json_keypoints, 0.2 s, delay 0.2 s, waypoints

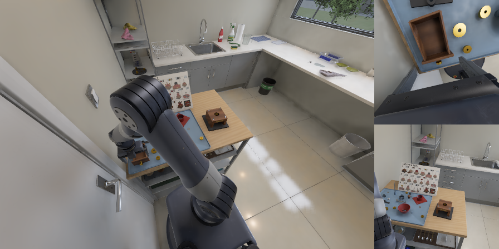R 403 269 94, 0 -1 -100, -3 -100 1, 110. Base. Camera 12 126 747, 60 -24 -76, -38 -93 0
{"arm": {"points": [403.1, 269.9, 213.7, 405.1, 334.1, 93.3, 401.1, 204.1, 94.2]}, "base": [0.0, 0.0, 0.000]}

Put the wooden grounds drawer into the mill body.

{"arm": {"points": [402.7, 265.9, 195.1, 404.7, 330.1, 74.6, 400.7, 200.1, 75.5]}, "base": [0.1, 0.1, 0.000]}
